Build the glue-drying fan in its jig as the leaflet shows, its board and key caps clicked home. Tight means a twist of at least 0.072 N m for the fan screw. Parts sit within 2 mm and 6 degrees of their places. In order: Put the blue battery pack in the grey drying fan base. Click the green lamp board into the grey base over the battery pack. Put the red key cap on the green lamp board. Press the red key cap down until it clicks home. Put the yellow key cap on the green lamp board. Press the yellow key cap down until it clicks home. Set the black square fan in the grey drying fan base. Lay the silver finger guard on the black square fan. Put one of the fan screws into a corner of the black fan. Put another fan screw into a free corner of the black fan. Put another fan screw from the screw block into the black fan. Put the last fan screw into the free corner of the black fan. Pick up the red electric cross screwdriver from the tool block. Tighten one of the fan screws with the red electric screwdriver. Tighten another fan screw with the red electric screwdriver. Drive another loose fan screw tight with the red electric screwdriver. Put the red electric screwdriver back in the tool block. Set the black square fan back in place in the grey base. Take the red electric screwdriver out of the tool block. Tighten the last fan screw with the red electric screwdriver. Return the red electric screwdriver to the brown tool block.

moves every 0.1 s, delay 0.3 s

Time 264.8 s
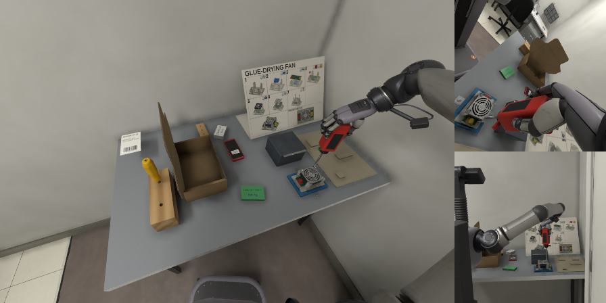C549 R583591343500599512400501492036t519515604i517564606m502562605r490561602e594545271 E502550

Rt496527492
hold
Rt496528491i499482495m501491497
R499498499500499501500
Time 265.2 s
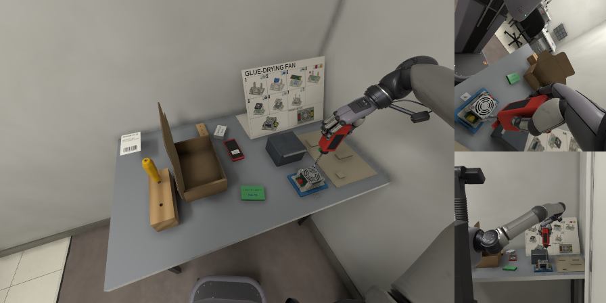C549 R584591343498599512403501478036t519515604i518564606m502562605r490560602e592545274 E502550

R499498499500495501500
R499498499501491500500
R499498499501492500500t497529492i501483496
hold
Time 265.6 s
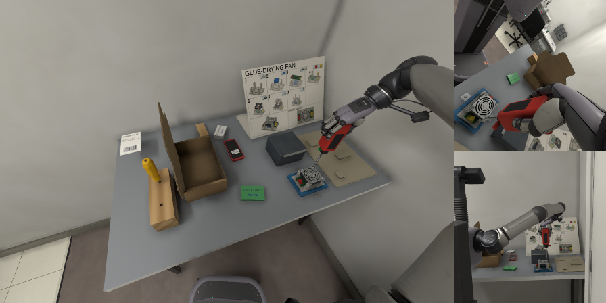C549 R584591343498599512403501477036t516514604i517563605m503562605r490561602e592546274 E502550

R499498498500498500500
Rt495529492
hold
R498498499
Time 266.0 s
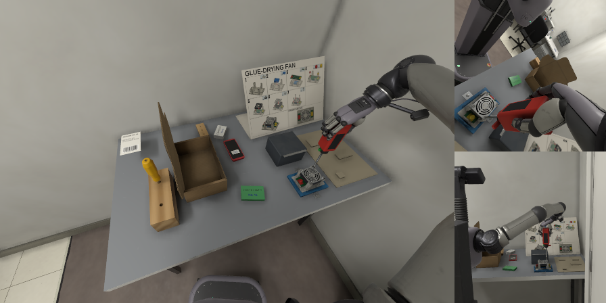C549 R584591343497599512405501470036t517514605i517563606m503562605r490560602e591546276 E502550

R498498499500498500500t494529491
R498498499500499500500
R498498499500503500500
R498498499500508500500t492529491
R498497498500511500500
R498497498500512500500
